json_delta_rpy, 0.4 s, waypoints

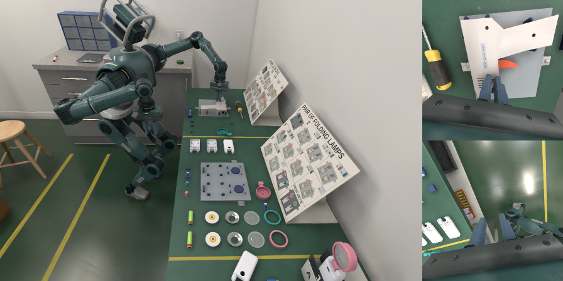R 330 -409 120, 0 1 -100, -98 -19 -1, 29. L 527 117 57, 0 0 -100, -100 3 0, 8. Base. Camera 761 -1130 695, -17 78 -61, 97 24 4

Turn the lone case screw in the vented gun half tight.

{"right": {"position": {"x": -0.1, "y": -0.1, "z": 0.0}}, "left": {"position": {"x": 0.1, "y": 0.1, "z": 0.1}, "rotation": {"roll": 0.0, "pitch": 0.0, "yaw": -51.4}, "grip": 0.00}, "base": {"forward": 0.0, "left": -0.1, "turn_left": 0.0}}
